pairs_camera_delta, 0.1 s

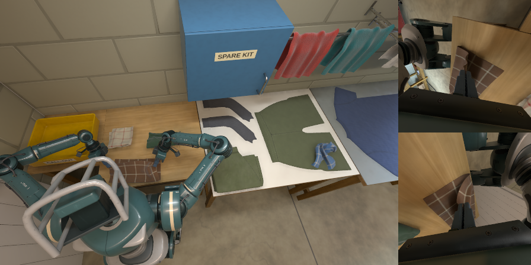R -252 183 1030, -45 78 44, 9 52 -85, 2. L -516 185 1020, 32 80 51, -8 -51 86, 2. Base. Camera 1080, 2 -49 -87

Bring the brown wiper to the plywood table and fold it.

R: position x=+1 y=-7 z=+26 rotation rx=-1.7 ry=+0.1 rz=-0.2 grip=-2 | L: position x=+0 y=-7 z=+26 rotation rx=-2.0 ry=+0.0 rz=+0.0 grip=-2
